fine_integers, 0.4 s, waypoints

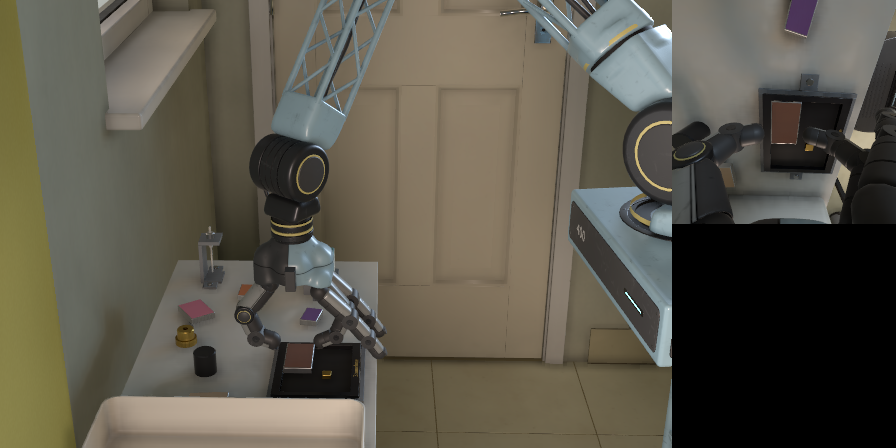R 569 -106 32, -1 0 -100, -99 12 1, 47, tips 0 -37 159, 30 119 162, 0 34 161, -30 119 162. Camera 617 1187 796, -8 -91 -40, -100 9 -1
56919,-10556,3240,20723,-23475,-143,4719,0,-3678,15919,3034,11870,16189,0,3371,16062,-3034,11871,16188

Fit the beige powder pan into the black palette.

69161,-806,3501,21372,-22688,-364,5024,0,-3784,15909,3034,12597,15547,0,3552,16092,-3034,12522,15628
